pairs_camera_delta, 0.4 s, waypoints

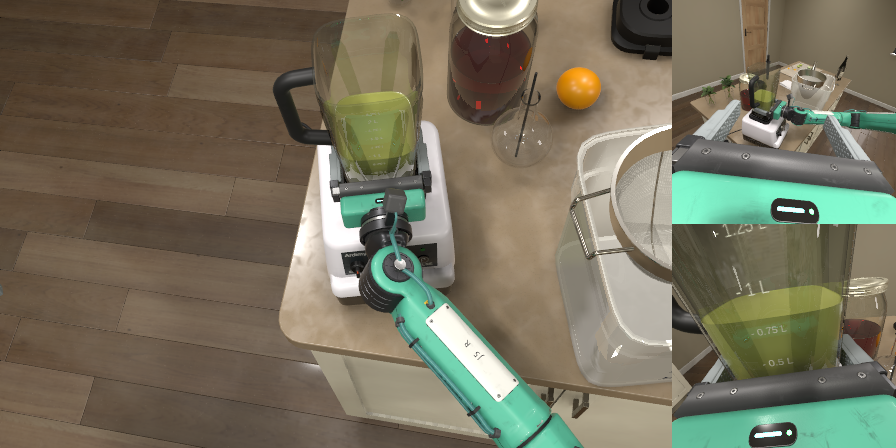R 57 -116 1030, -6 -90 44, 99 -10 -8, 106. L -336 9 673, 91 -32 26, 41 83 -38, 110. Camera 1146, -11 -41 -90

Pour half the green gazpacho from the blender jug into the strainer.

R: position x=+10 y=-6 z=-52 rotation rx=+0.4 ry=-3.8 rz=+1.7 grip=-21 | L: position x=-1 y=+2 z=-1 rotation rx=+0.2 ry=+0.0 rz=+0.0
